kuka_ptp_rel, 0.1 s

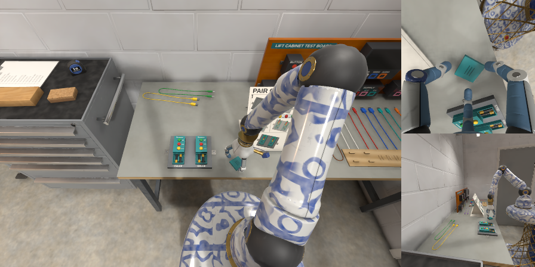R joints 21 38 19 129 -38 19 -92, 406 -17 38, 0 1 -100, -54 84 1, 71, tips 0 -44 147, 38 22 147, -38 22 147. Torso joints 581. Base. Camera 12 151 795, 58 0 -82, 0 -100 0

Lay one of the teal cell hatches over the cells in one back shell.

PTP_REL {A1 -1.02, A2 0.84, A3 -1.09, A4 -0.10, A5 -0.58, A6 -0.97, A7 0.69}
